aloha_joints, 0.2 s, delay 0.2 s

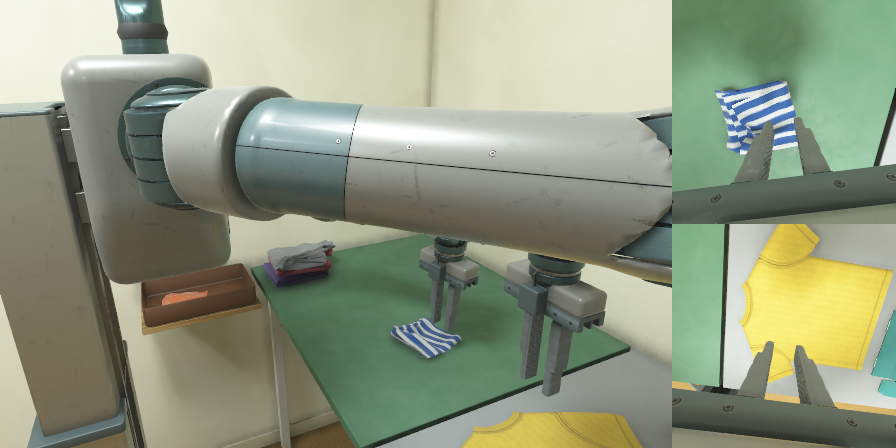R joints 92 59 -111 117 82 -72 59, 516 -334 972, 0 0 -100, 0 -100 0, 31. L joints 55 11 -71 82 53 -98 76, 601 15 853, -1 5 -100, 21 -98 -5, 30. Torso joints 825. Base. Camera 33 -731 1414, 36 87 -33, 92 -39 -3
[0.954, 0.194, -1.231, 1.435, 0.925, -1.710, 1.319, 0.24, 1.610, 1.025, -1.939, 2.040, 1.427, -1.263, 1.032, 0.24, 0.825, 0.000, 0.000, 0.000]

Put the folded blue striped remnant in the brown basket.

[0.929, 0.181, -1.255, 1.374, 0.906, -1.645, 1.335, 0.26, 1.612, 1.026, -1.939, 2.041, 1.429, -1.265, 1.032, 0.24, 0.824, 0.000, 0.000, 0.000]
